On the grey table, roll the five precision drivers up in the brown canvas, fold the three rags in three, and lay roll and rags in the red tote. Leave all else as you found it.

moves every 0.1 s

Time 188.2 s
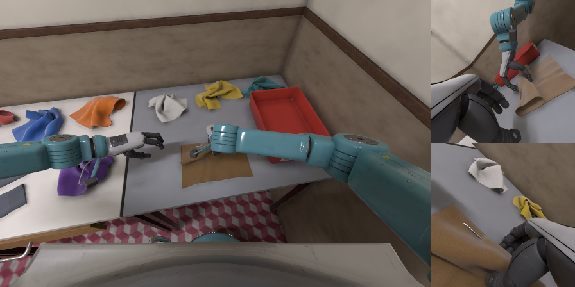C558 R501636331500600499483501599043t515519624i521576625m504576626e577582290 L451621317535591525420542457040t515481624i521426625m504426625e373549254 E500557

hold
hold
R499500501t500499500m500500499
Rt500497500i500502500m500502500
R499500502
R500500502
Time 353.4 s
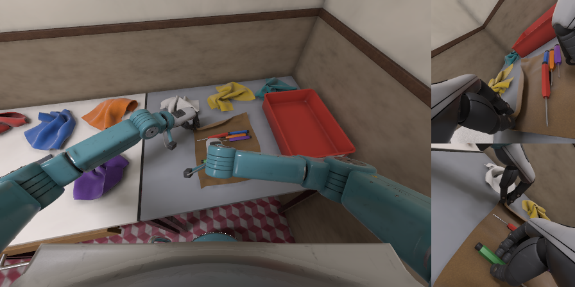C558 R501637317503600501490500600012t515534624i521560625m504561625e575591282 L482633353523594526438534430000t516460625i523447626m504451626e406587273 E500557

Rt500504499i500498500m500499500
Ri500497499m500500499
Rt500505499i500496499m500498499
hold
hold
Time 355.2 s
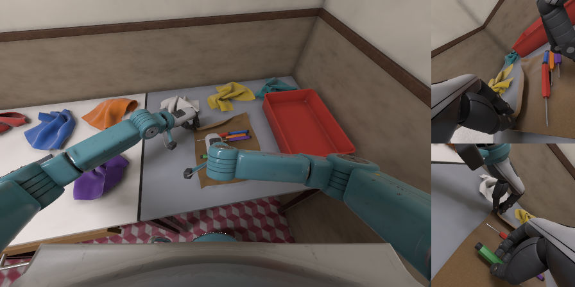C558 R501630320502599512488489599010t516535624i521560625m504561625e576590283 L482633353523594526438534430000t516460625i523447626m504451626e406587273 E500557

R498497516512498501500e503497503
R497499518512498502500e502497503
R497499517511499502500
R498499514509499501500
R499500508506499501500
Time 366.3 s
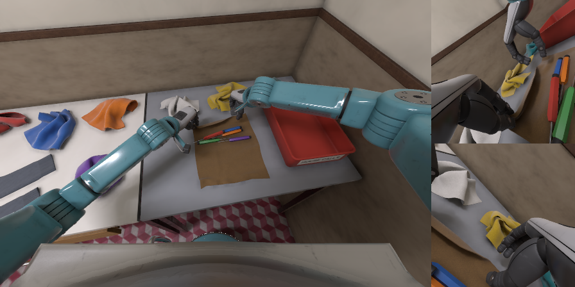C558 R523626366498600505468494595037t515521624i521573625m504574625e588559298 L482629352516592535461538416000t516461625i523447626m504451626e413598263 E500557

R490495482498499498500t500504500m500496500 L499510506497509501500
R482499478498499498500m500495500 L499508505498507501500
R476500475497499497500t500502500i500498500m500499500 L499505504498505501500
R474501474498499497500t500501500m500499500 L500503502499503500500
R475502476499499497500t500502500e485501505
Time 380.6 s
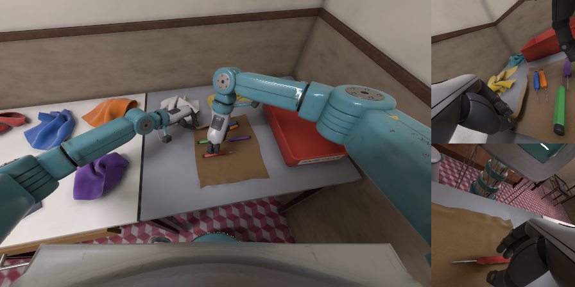C558 R507625327509598515451518415034t515523625i522571626m504571626e567561302 L481633354539591513446534423000t515461625i521448626m505451626e404583276 E500557

R505498505500519500500
R505497504500518501500t500499500i500501500
R505497505500518501500
R505498506500519500500t500498500m500501500
R505498506500519500500e513497499
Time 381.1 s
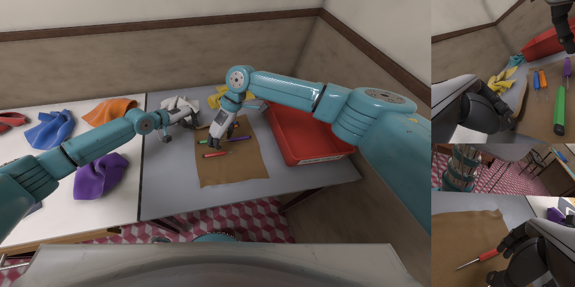C558 R510624329513598511424517437036t515522625i522572626m504572626e575561301 L481633354539591513446534423000t515461625i521448626m505451626e404583276 E500557

R503498504500514500500
R502499502500507500500
hold
hold
hold
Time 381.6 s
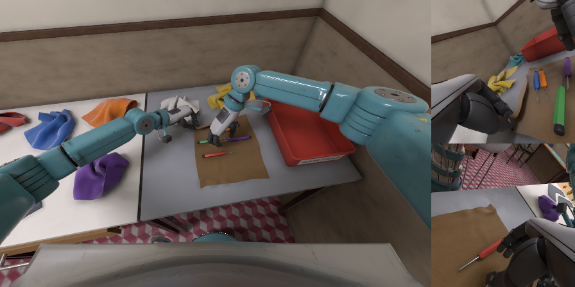C558 R511623330515598509417517448037t515520625i522572626m504573626e578560300 L481633354539591513446534423000t515461625i521448626m505451626e404583276 E500557

R502500503500507500500i500501500
R503499506500515500500m500501500
R504499507500519500500
R504499507500519500500t500499500i500501500
R503499507500518500500
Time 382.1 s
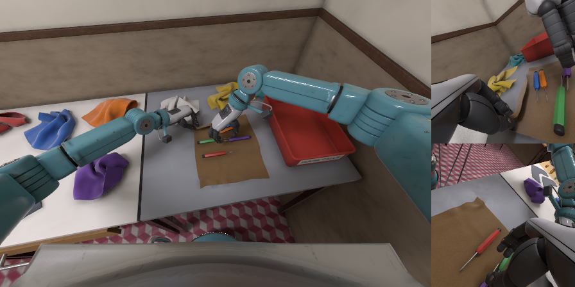C558 R513623333517598505405518473039t515520625i522574626m504574626e582560300 L481633354539591513446534423000t515461625i521448626m505451626e404583276 E500557

R503499507500518501500m500501500
R504500507500519501500
R504501508500519501500t500499500i499501500e510497498
R503501509500518502500
R503500510501518503500
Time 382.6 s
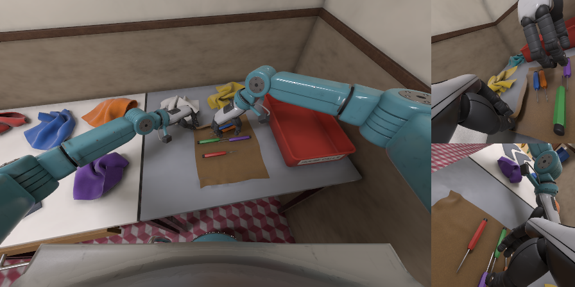C558 R514623337515599499401515506040t515519625i521575626m504575626e587560298 L481633354539591513446534423000t515461625i521448626m505451626e404583275 E500557

R503500511501518503500
R503501511501518503500t500499500
R502501511501519503500
R503501510501519503500
R503502510501518503500
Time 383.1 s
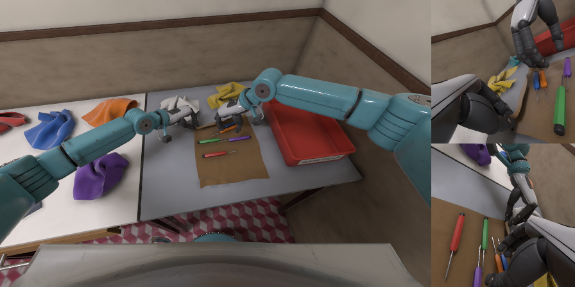C558 R515623343509600496409510540041t515518625i521575626m504575626e591561296 L481633354539591513446534423000t515461625i521448626m505451626e404583276 E500557

R502502511501518503500i500501500m500501500
R502502511502518502500e503499499
R502502510502518502500e502499499
R502503510502519502500
R502504510502519501500
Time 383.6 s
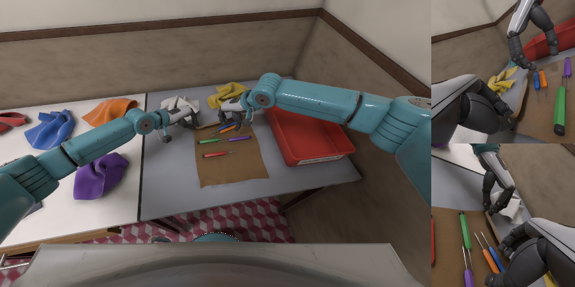C558 R516625349504600497427505568042t515518625i521576626m504576626e592561296 L481633354539591514446534423000t515461625i521448626m505451626e404583276 E500557

R501506510503518500500
R501506511503518500500
R501506510503517500500
R501506508503515500500
R500505507503512500500
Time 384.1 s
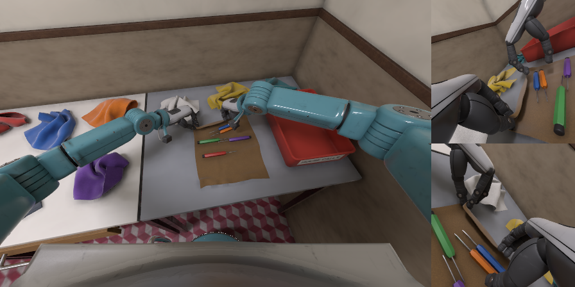C558 R517628354503600501451501587042t515518625i521576626m504576626e589566295 L481633354539591513446534423000t515461625i521448626m505451626e404583276 E500557

R500504505502509500500
R500502503501505500500
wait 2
R500500500500500500500
R501501500t500501500i500498500m500498500
R503504499
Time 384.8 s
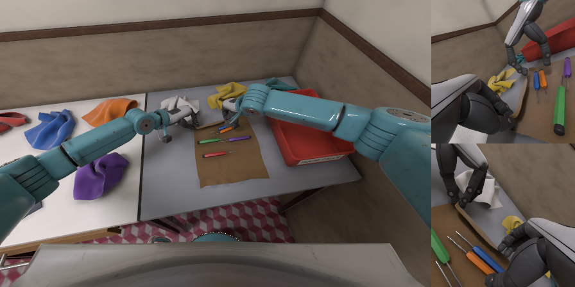C558 R517629355503600502457500590042t515518625i521575626m504575626e588568295 L481633354539591513446534423000t515461625i521448626m505451626e404583276 E500557

R505507499500500499500t500503500i500496500m500496500
R506508500t500505499i500497499m500498499
R506508500501500499500t500505499i500497499
R503508501t500503499
R500509502t500499500i500502500m500501500
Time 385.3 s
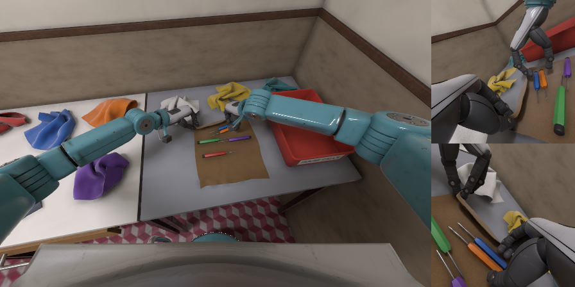C558 R519633355504600503457500590033t515524624i521571625m504572625e589569294 L481633354539591513446534423000t515461625i521448626m505451626e404583276 E500557

R498508503t500496500m500502500
R498507502
R500506501i500502500
R500505500e498498502
Re499497502
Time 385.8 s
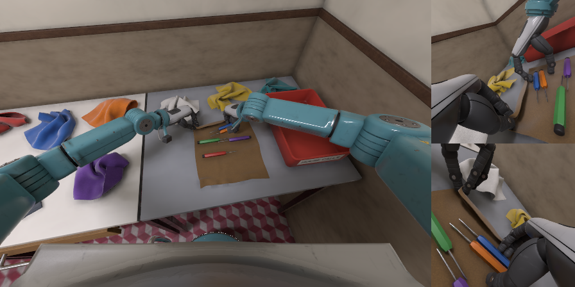C558 R519636356504600502457500590039t515520624i521574625m504574625e587570294 L481633354539591513446534423000t515461625i521448626m505451626e404583276 E500557

hold
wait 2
Rt500504500i500498500m500499500
Rt500502500i500499500m500498500
Rm500499500
Rt500503500i500499500m500499500
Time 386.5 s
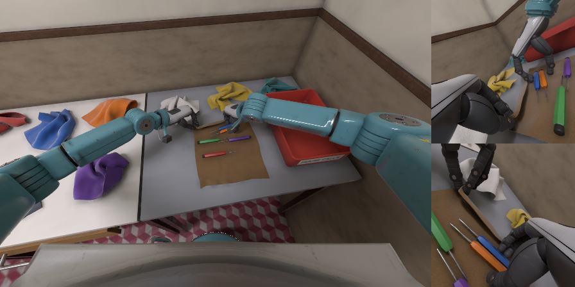C558 R519636356504600503457500590036t515522624i521573625m504573625e587570294 L481633354539591513446534423000t515461625i521448626m505451626e404583276 E500557

Rt500499500i500501500
Rt500503500i500499500m500499500
Rt500499500
Rt500502500i500496500m500496500
Rt500499500i500499500m500500501
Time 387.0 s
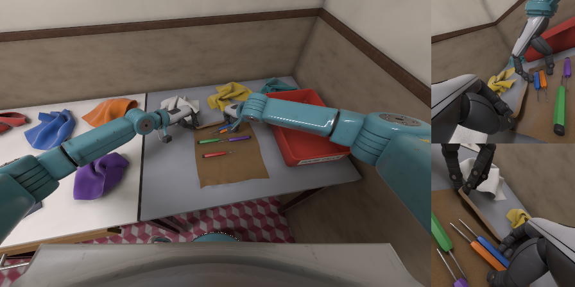C558 R519636356504600503457500590034t515523624i521572625m504572625e587570294 L481633354539591513446534423000t515461625i521448626m505451626e404583276 E500557

Rt500503500m500499500
Rt500501500i501499500m500499500
Ri500499500
Rt500502500i500498500m500498500
Rt500499500i500501500m500501500
Rt500503500i500499500m500499500
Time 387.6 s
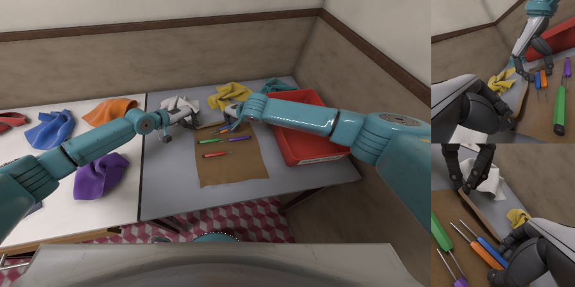C558 R519636356504600503457500590029t515525624i521570625m504569625e587570294 L481633354539591513446534423000t515461625i521448626m505451626e404583276 E500557

Rt500501500m500498500
Rt500502500i500496500m500497500
Ri500499500m500499500
Rt500503500i500499500m500499500
Rt500504500i500499500
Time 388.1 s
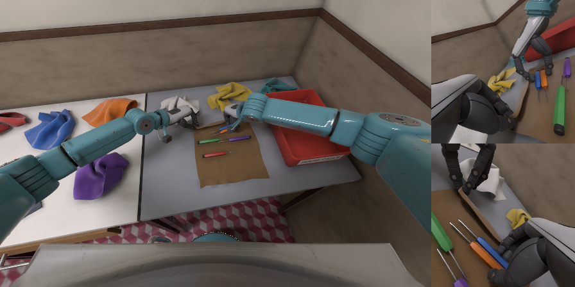C558 R519636356504600503457500590027t515526624i521568625m504568625e587570294 L481633354539591513446534423000t515461625i521448626m505451626e404583276 E500557

hold
Ri500498500m500498500
Rt499500500
Rt500504499
Rt500505499i500498499m500498499
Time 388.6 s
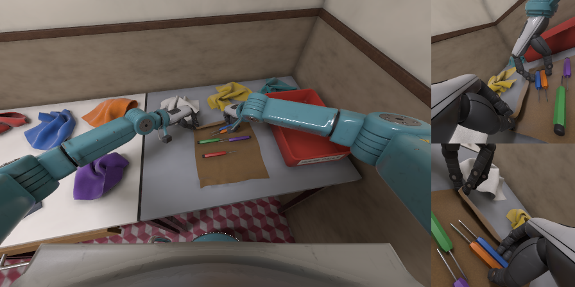C558 R519636356504600503457500590026t515527625i521567625m504567626e587570294 L481633354539591513446534423000t515461625i521448626m505451626e404583276 E500557

hold
hold
Ri500498500
hold
hold
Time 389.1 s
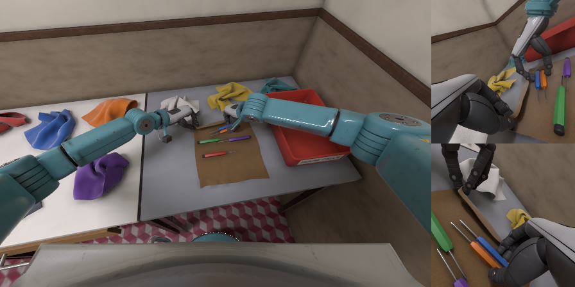C558 R519636356504600503457500590024t515528624i521567625m504566625e587570294 L481633354539591513446534423000t515461625i521448626m505451626e404583276 E500557

hold
hold
hold
hold
hold
hold
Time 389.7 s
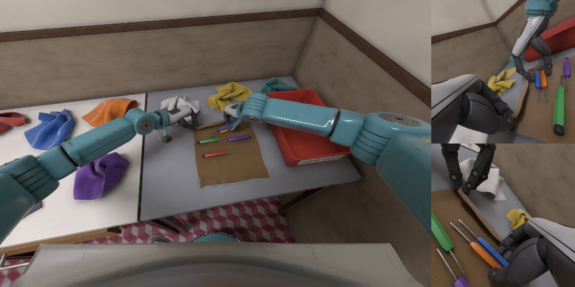C558 R519636356504600503457500590024t515528624i521567625m504566625e587570294 L481633354539591513446534423000t515461625i521448626m505451626e404583276 E500557

hold
hold
hold
hold
hold
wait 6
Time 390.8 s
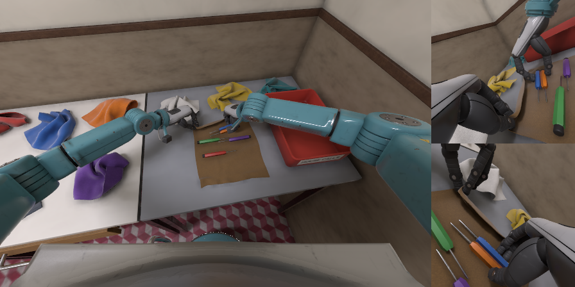C558 R519636356504600503457500590024t515528624i521567625m504566625e587570294 L481633354539591513446534423000t515461625i521448626m505451626e404583276 E500557

hold
hold
hold
hold
hold
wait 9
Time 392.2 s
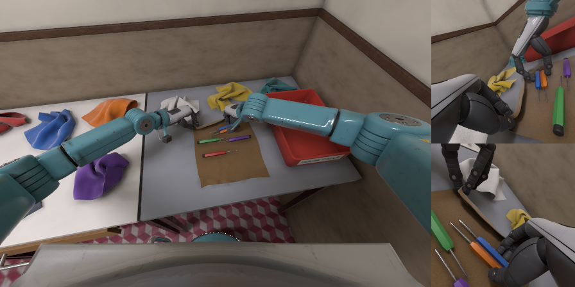C558 R519636356504600503457500590024t515528624i521567625m504566625e587570294 L481633354539591513446534423000t515461625i521448626m505451626e404583276 E500557

hold
hold
hold
hold
hold
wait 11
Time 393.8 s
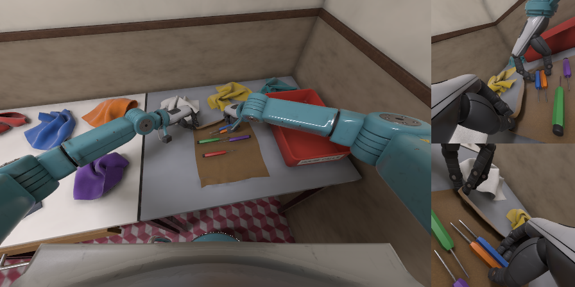C558 R519636356504600503457500590024t515528624i521567625m504566625e587570294 L481633354539591513446534423000t515461625i521448626m505451626e404583276 E500557

hold
hold
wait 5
R501499500500501500500
R503497499
R505497498500503500500
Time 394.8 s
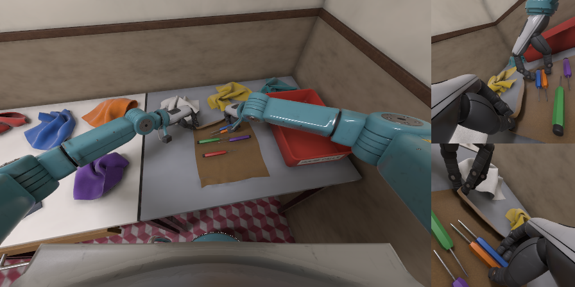C558 R520635356504600502458500591023t515529624i521567625m504566625e588570294 L481633354539591513446534423000t515461625i521448626m505451626e404583276 E500557

R506498497500505500500
R508500496500506500500
R510500496500508500500
R512500495500510500500i500498500
R512500495500510500500
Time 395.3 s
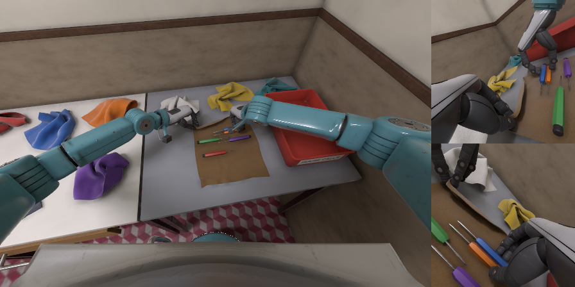C558 R525635353505600502472500596021t515530624i521566625m504566625e591571292 L481633354539591513446534423000t515461625i521448626m505451626e404583276 E500557

R510500496500508500500m500499500
R508501497500507500500
R506502498499506499500
R504503498t500503500m500499500
R501503499500502500500
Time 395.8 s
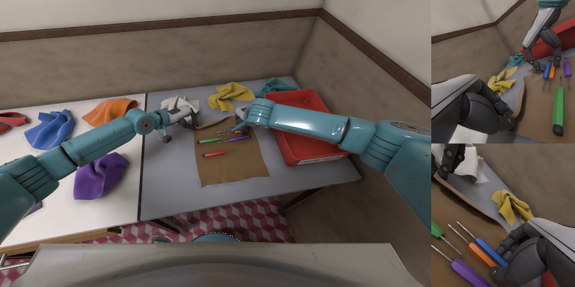C558 R528635352505600501481500598020t515530624i521566625m504565625e592572291 L481633354539591514446534423000t515461625i521448626m505451626e404583276 E500557

hold
R500502500500500500500t500499500
Ri500498500
Rm500498500
hold
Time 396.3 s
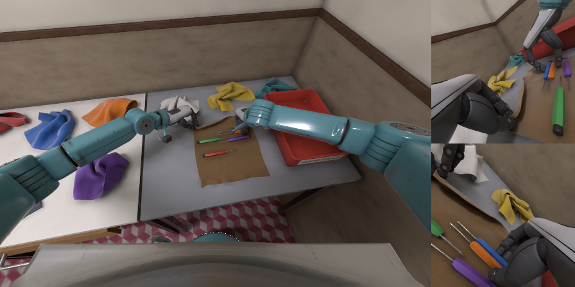C558 R528636352505600501482500598022t515528625i521565626m504565625e592572291 L481633354539591513446534423000t515461625i521448626m505451626e404583276 E500557

Ri500498500
hold
R500500500
Rt501503499i500498499
Rt501501499i500500499m500501500
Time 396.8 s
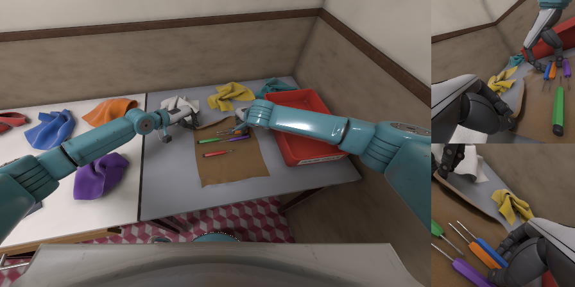C558 R528636352505600501482500598024t515526625i521565626m504565626e592572291 L481633354539591513446534423000t515461625i521448626m505451626e404583276 E500557

Ri500501499m500502500
R500501501t500499500i500503500m500504500
R500501502t500499500i500504500m500504500
R499500502497500500500t500498500
R498499502491500500500
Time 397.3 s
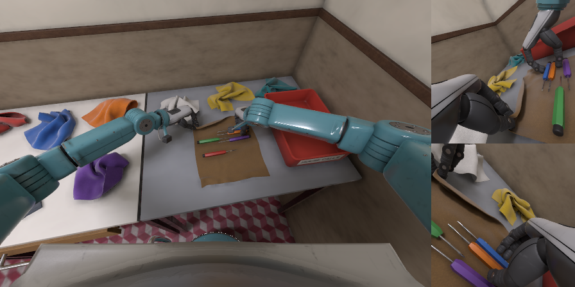C558 R528636353505600498482503598029t515525624i521569625m504569626e592572291 L481633354539591513446534423000t515461625i521448626m505451626e404583276 E500557

R497498503487500500500
R496497503485500500500
R496497503485501499500
R496497503485501499500
R496498501488500500500
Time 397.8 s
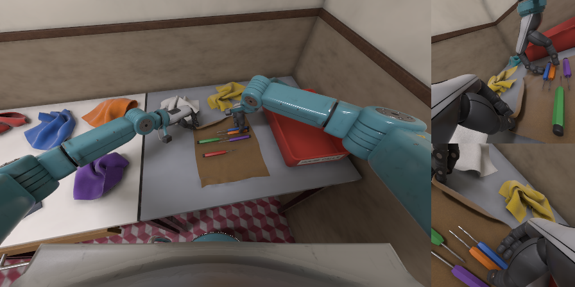C558 R526635353506596473483527595030t515524624i521570625m504570626e583568296 L481633354539591513446534423000t515461625i521448626m505451626e404583276 E500557

R498499498
R500499496
R501499495500500500500
R500500493500499500500
R501501493e505497500
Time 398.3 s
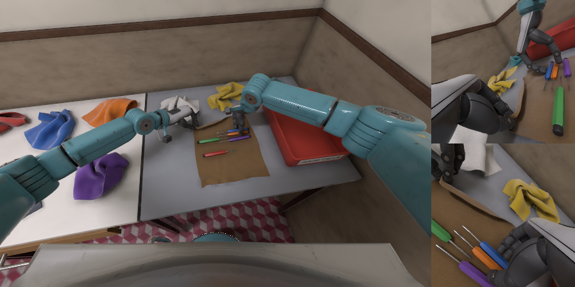C558 R526634350506595468481532593030t515524624i521570625m504570626e583568296 L481633354539591513446534423000t515461625i521448626m505451626e404583276 E500557

R501501493e505497500
R501500495500499500500
R500500497
R500500499
hold
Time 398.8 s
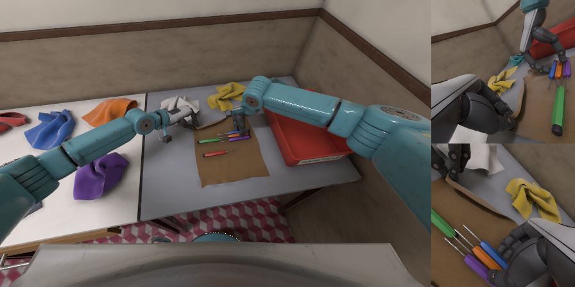C558 R526635348506595468481532593030t515524624i521570625m504570626e585567296 L481633354539591513446534423000t515461625i521448626m505451626e404583276 E500557

hold
hold
R500492501
R499486502m500499500
R498486500i500499500
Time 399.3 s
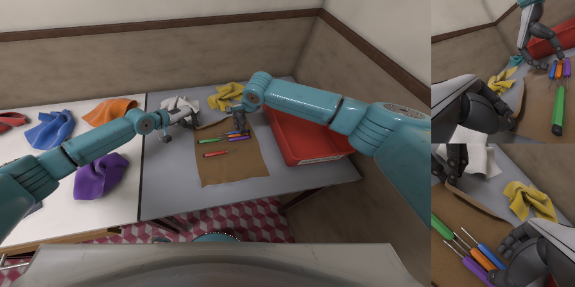C558 R526631349506595469481532593030t515525624i521570625m504569626e585566297 L481633354539591513446534423000t515461625i521448626m505451626e404583276 E500557

R495491495502500500500t500501500
R488494486505500501500t500504500i500498500m500499500
R480495477508500502500t500501500
R474497471511500503500t500502500m500498500
R472498469512500504500t500505499i500496499m500497499
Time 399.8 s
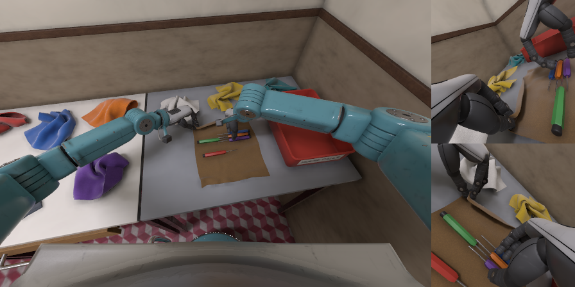C558 R516628339503598482480518596026t515527624i521568625m504567625e587568295 L481633354539591513446534423000t515461625i521448626m505451626e404583276 E500557

R473500469511500504500t500501500i500499500m500499500
R476502472509500503500t500504499i500497499m500498499
R479506476507500502500t500498501i500501501m500500501
R482509479506499502500e492511497
R486509483505499502500
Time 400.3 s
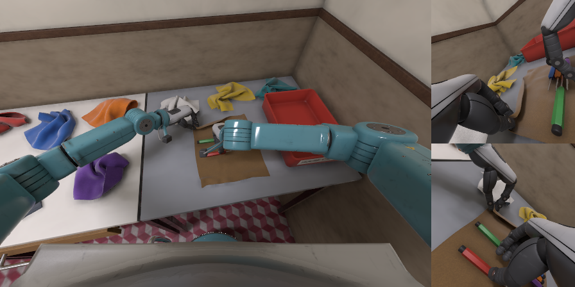C558 R505630326498600497479502598024t515528624i521567626m504566626e585575292 L481633354539591513446534423000t515461625i521448626m505451626e404583276 E500557

R490508488503500502500
R495507493i500499500m500500499
R499507498
R500508500
R500508500
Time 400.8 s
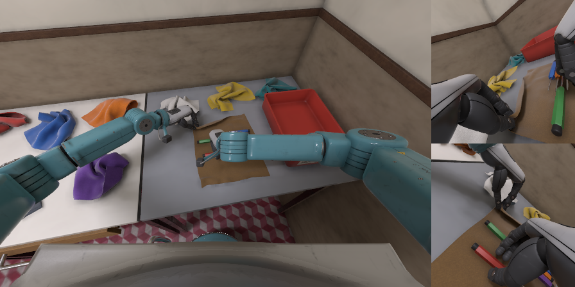C558 R503634324497600499479501598024t515527625i521566626m504566625e583578291 L481633354539591513446534423000t515461625i521448626m505451626e404583276 E500557

R500507500501500500500
R500506500
R500504500
hold
hold
Rt500503500i500497500m500498501
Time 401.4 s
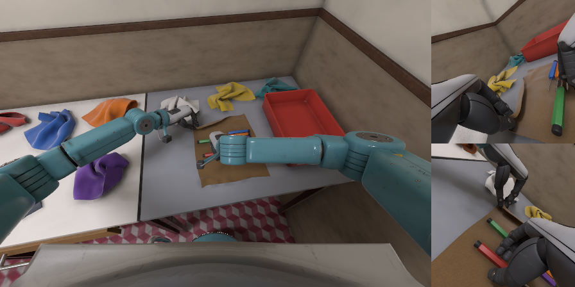C558 R503637324497600500479500598024t515527625i521566626m504566625e583579290 L481633354539591513446534423000t515461625i521448626m505451626e404583276 E500557

Rt500504499m500499500
Rt500508498i500495498m500498499
Rt501510497i500493498m500497498
Rm500497499
hold
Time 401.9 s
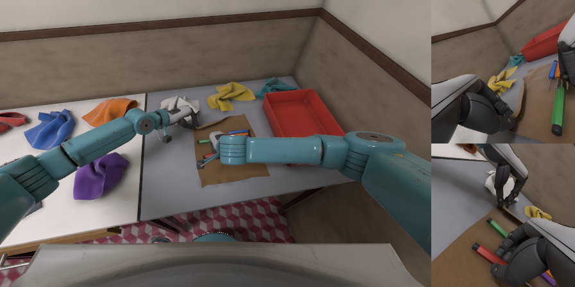C558 R503637324497600500479500598012t516535623i521560624m504563624e583579290 L481633354539591513446534423000t515461625i521448626m505451626e404583276 E500557

Rt500501500i500499500m500500501
hold
Rt500502500
Ri500498500m500499500
hold
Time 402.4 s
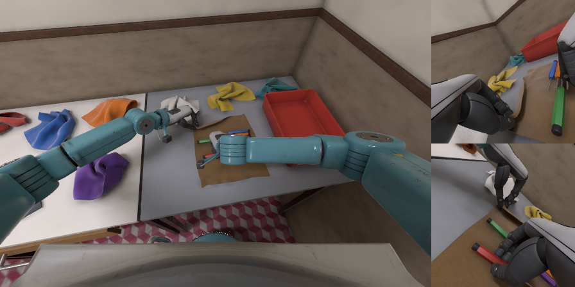C558 R503636324497600500479500598012t515535623i521561625m504563625e583579290 L481633354539591513446534423000t515461625i521448626m505451626e404583276 E500557

Rt500503499i499497499
Ri499496499m500498500
hold
Ri500497499
Rt501504499
hold
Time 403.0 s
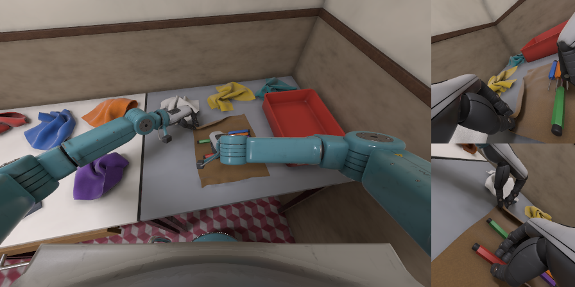C558 R503636324497600500479500598011t515535623i521560625m504562625e583579290 L481633354539591513446534423000t515461625i521448626m505451626e404583276 E500557

hold
R500495500499500500500
R500490501498500500500
R499487503497500499500m500499499
R498486504495501499500t500502500i500498500
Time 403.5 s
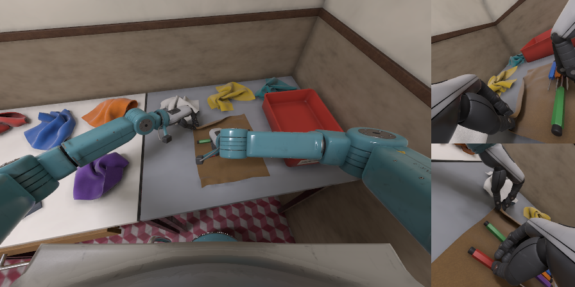C558 R503632324497600496479503598006t516539622i521557624m504561625e583578291 L481633354539591513446534423000t515461625i521448626m505451626e404583276 E500557

R497489506494501499500t500502500m500499500
R496493510493501498500t499498502i500499501m500497501e491489509
R494496515491501498500t499498502i500499501
R492497520490501498500t499499502i500498501m500496500
R491498522490500498500t500503501i500496501m500495500
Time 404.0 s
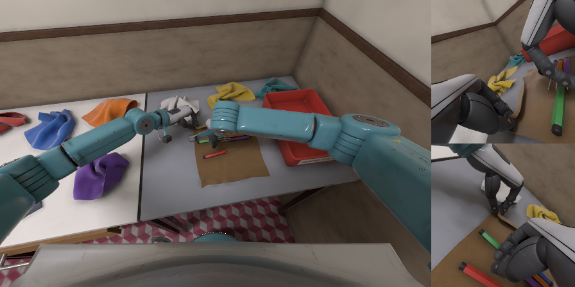C558 R500629331501598480482519596004t515538624i521555625m504557625e576573296 L481633354539591513446534423000t515461625i521448626m505451626e404583276 E500557

R493498518492500499500t500504500i500495500m500495500
R497499509t500505500i500495500m500495500
Rt500503499i500497499m500499500
Rt500507498i500494498m500498499
R500500499t500508497
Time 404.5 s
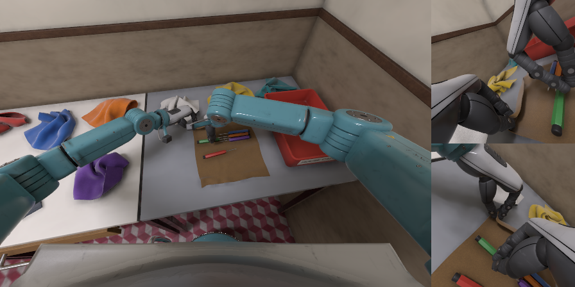C558 R499629334501597475482524595000t515542624i521551626m504552625e572571297 L481633354539591513446534423000t515461625i521448626m505451626e404583276 E500557

R501500496502499500500t500504499i500497499m500500499
R503500492504498500500t500498499i500502499m500503500
R504500488506497500500t500492500i500508500m500507501
R504501486508497500500t500496500i500504500m500503501
R504501484509497500500t500492500i500508500m500507500
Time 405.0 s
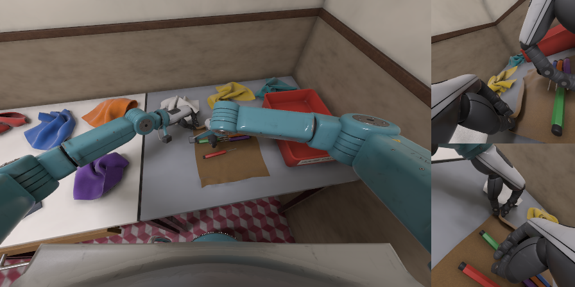C558 R500629329502599486477514596005t515537624i522557626m504557625e576572296 L481633354539591513446534423000t515461625i521448626m505451626e404583276 E500557

R505501484509496500500t500496500i500503500m500503500
R505503486509496499500t501492500i500508500m500508500
R505506489508497499500t501497500i500503500m500503500
R503507491506498499500t500494500i500506500m500506500
R502507494504498499500
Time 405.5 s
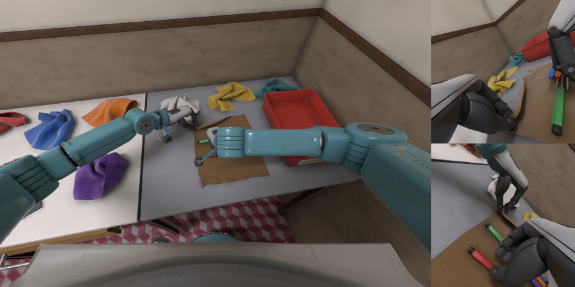C558 R503631324503600500472501596020t515529624i522564625m504565625e581576293 L481633354539591513446534423000t515461625i521448626m505451626e404583276 E500557

R501507496m500503500
R501506499t500499500i500501500
R500506500
R500507500
R500507500e499500500
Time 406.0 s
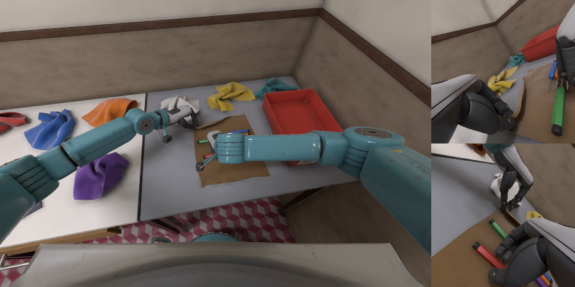C558 R503635323504600501471500596024t515527624i522566625m504566625e581578292 L481633354539591513446534423000t515461625i521448626m505451626e404583276 E500557

R500505500
hold
R500501500
Ri500499500m500499500
Rm501500500
Rt501504499i499497499m500499499
Rt500502500i500497500m500497500
Rt500501500i500499500m500499500
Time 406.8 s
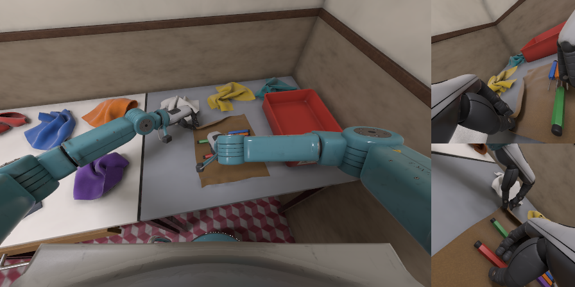C558 R503636323504600501471500596020t515530623i521564625m504565625e581577292 L481633354539591513446534423000t515461625i521448626m505451626e404583276 E500557

Rt500503499i500497499m500499500
Rt500501500i500499500m500499500
hold
Rt500503500i500497500
Rt500498501i500501500
